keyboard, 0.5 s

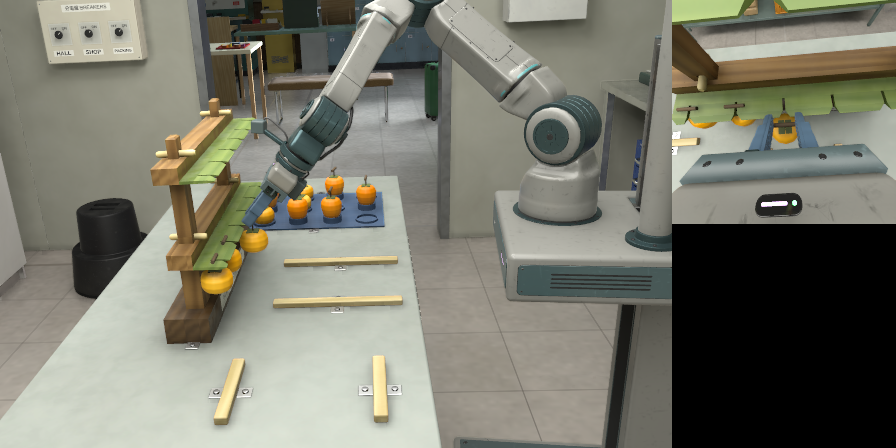R -178 422 1153, -65 76 3, 3 0 100, 31. Base. Camera 581, -2 36 93, 100 5 0

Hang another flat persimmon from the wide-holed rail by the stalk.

> a25 w2 e1 x1
